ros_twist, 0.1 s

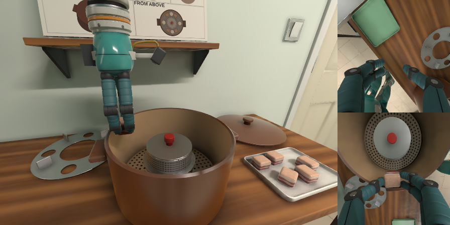R 448 4 164, 0 0 -100, -100 0 0, 31, tips 0 -27 145, 12 21 146, -12 21 146. L 391 322 206, 1 -1 -100, 80 -60 1, 39, tips 0 29 146, 12 -28 146, -12 -28 146. Base. Head -14 22. Camera 198 -22 276, 90 -23 -37, -24 -97 0

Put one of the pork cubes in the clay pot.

right_twist: {linear: {x: 0.000, y: -0.014, z: -0.139}, angular: {x: 0.00, y: 0.00, z: 0.00}}
right_gripper: {position: 0.016}
right_thumb: {thumb_x: 0.000, thumb_y: 0.000, thumb_z: 0.000}
right_index: {index_x: 0.000, index_y: 0.000, index_z: 0.000}
right_middle: {middle_x: 0.000, middle_y: 0.000, middle_z: 0.000}
left_twist: {linear: {x: 0.000, y: 0.000, z: 0.000}, angular: {x: 0.00, y: 0.00, z: 0.00}}
left_gripper: {position: 0.040}
left_thumb: {thumb_x: 0.000, thumb_y: 0.000, thumb_z: 0.000}
left_index: {index_x: 0.000, index_y: 0.000, index_z: 0.000}
left_middle: {middle_x: 0.000, middle_y: 0.000, middle_z: 0.000}
cmd_vel: {linear: {x: 0.000, y: 0.000}, angular: {z: 0.00}}
head: {pan: 0.00, tilt: 0.00}
